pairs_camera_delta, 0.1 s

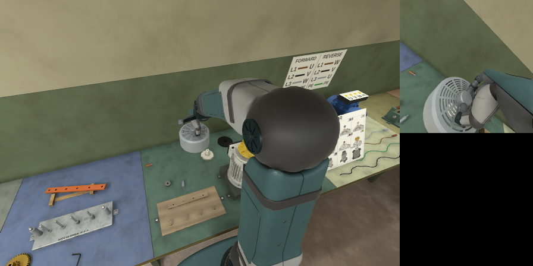R -21 -11 768, -1 73 68, -25 -66 71, 15, tips 16 25 107, 17 67 108, 6 45 63. Base. Head -20 43. Camera 1629, 0 -73 -68

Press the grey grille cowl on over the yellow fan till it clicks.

position x=+53 y=-11 z=-19 rotation rx=+0.0 ry=+4.4 rz=+3.4 grip=-15 thumb thumb_x=+0 thumb_y=+13 thumb_z=-6 index index_x=+3 index_y=-15 index_z=-8 middle middle_x=+0 middle_y=+0 middle_z=+0 | base forward=+0 left=+0 turn_left=+0.0
